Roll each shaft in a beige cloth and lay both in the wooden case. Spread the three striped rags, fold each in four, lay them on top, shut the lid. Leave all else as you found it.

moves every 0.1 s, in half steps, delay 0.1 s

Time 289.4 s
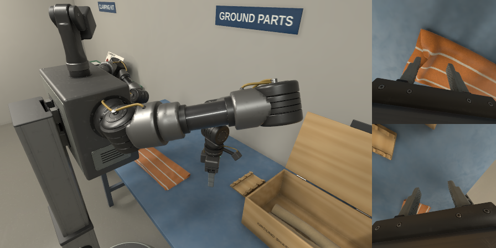C529 R525653416500600500478500403060e554553372 L431688531500600500585500448056e399588573

L483506491500460500500
L483506491500460500500
L484506489500460500500
L484508489500462500500
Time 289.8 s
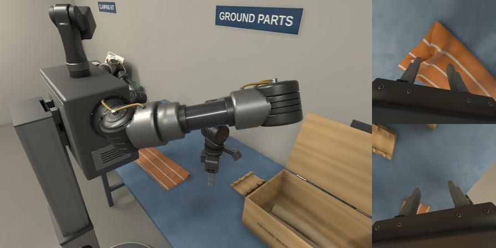C529 R525653416500600500478500403060e554553372 L428690529500600500596500474056e398590573

L487514492500470500500
L491522494500480500500
L496528497500490500500
L498530500500496500500
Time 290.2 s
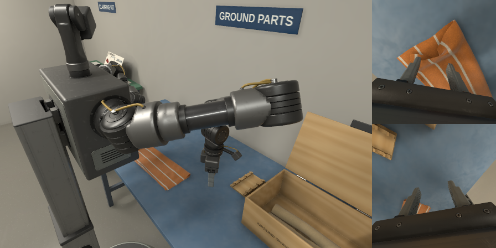C529 R525653416500600500478500403060e554553372 L425693527500600500600500495056e396594573

L500524500e503512496
L500516500
L500510500
L500510500
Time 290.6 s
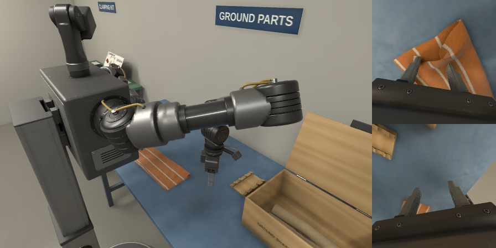C529 R525653416500600500478500403060e554553372 L425697527500600500600500497057e396596572

hold
L500510500
hold
hold
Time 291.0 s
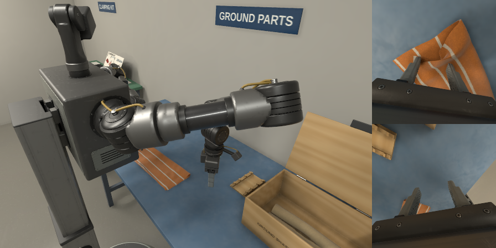C529 R525653415500600500478500403060e554553372 L425697527499600500600501496056e397596572

hold
L500510500500500500500
hold
hold
L496510499500500498506
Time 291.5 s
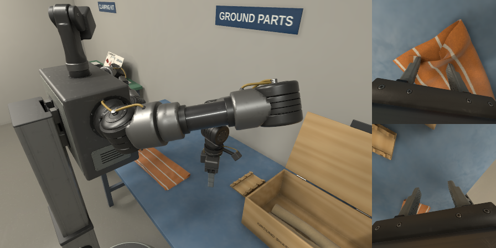C529 R525653415500600500478500403060e554553372 L425697527498600500600502496056e397596572

L494510501500500498512
L492510501
L489510502498500500507
L487510502
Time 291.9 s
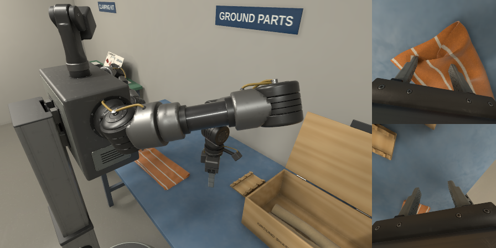C529 R525653415500600500478500403060e554553372 L425697527499600501600501496068e397596572

L486510501500500500506
L487510502
L488510500
hold
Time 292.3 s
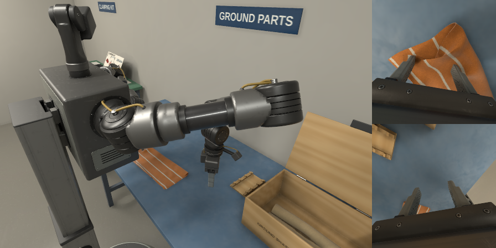C529 R525653415500600500478500403060e554553372 L423697527499600500600501497079e395596572

hold
L494510501
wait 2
L496510501500500502500
hold
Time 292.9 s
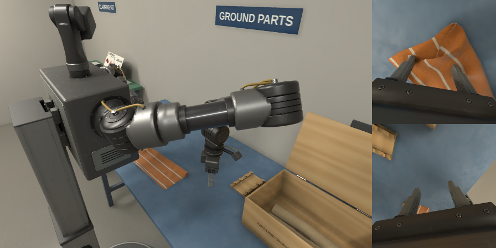C529 R525653415500600500478500403060e554553372 L423697527499600500600501497079e395596572

L496510501500500502500
hold
hold
L496510501499500504500
hold
